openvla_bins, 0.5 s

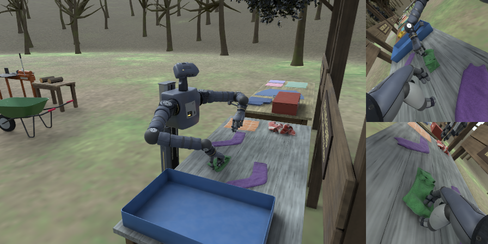R 210 283 1546, 5 93 36, 74 -28 61, 34, tips 15 23 124, 24 72 125, 6 72 125, -10 40 66, -22 39 59. L 387 54 1776, 2 94 33, 50 -29 82, 44, tips 15 -17 124, 24 -76 125, 6 -76 125, -10 -40 66, -22 -39 60. Base. Camera 1616, -2 -94 -34

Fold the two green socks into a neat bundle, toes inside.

132 126 131 128 128 128 52 128 133 128 128 123 128 128 122 128 128 128 128 128 128 128 128 128 128 128 128 128 118 128 128 128 128 128 128 128 128 128 128 128 128 128 128 128 128 128 128
